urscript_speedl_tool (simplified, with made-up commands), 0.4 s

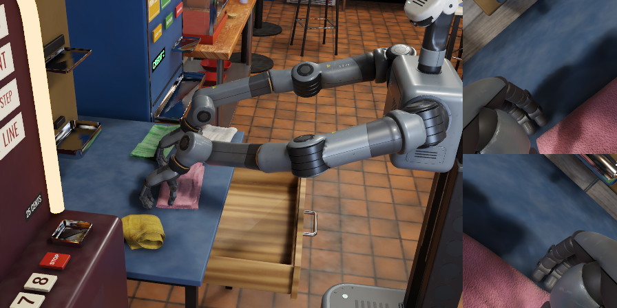R -164 926 1592, 3 100 -1, -100 3 8, 38, tips 17 19 124, 26 74 125, 6 74 124, -15 74 121. L -177 926 1380, 2 100 -1, 100 -2 -4, 40, tips 17 -19 124, 26 -75 124, 6 -75 125, -15 -75 121. Base. Camera 1705, 2 48 88, 100 -3 0

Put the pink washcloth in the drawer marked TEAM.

right: speedl(in_tool([0.000, -0.005, 0.001, 0.00, 0.00, 0.00]), a=5)
right: rq_move(182)
right: set_thumb([-0.001, 0.016, -0.002])
right: set_index([-0.002, -0.015, 0.000])
right: set_middle([0.000, -0.013, 0.000])
right: set_ring([-0.001, -0.011, 0.000])
left: speedl(in_tool([0.000, 0.008, 0.000, 0.00, 0.00, 0.00]), a=5)
left: rq_move(174)
left: set_thumb([0.001, -0.015, 0.000])
left: set_index([-0.001, 0.010, 0.000])
left: set_middle([0.000, 0.015, 0.001])
left: set_ring([0.001, 0.013, 0.000])
set_base([0.000, 0.000, 0.000])
